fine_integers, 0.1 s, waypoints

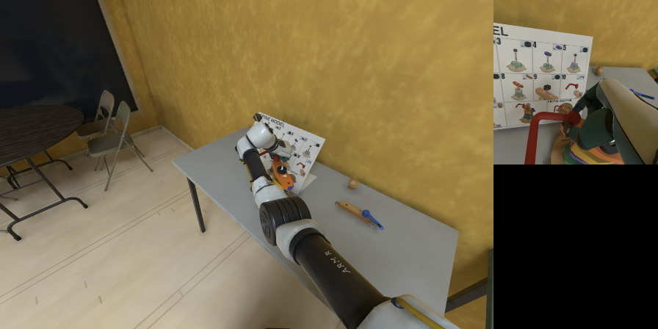R 703 -314 228, 37 -2 -93, 0 -100 2, 9, tips 18 31 124, 15 64 124, 7 45 62, -10 42 56, -22 42 51. Base. Camera 85 -24 722, 76 -19 -63, -24 -97 0
70264,-31435,22767,30657,110,5855,860,1764,3091,12361,1545,6403,12438,656,4500,6242,-998,4244,5614,-2184,4161,5093,0,0,0

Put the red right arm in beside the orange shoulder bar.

70253,-31407,22598,30671,-30,5827,2507,1577,1878,12415,1532,7481,12497,656,4400,6793,-998,4194,5964,-2184,4061,5443,25,-29,8
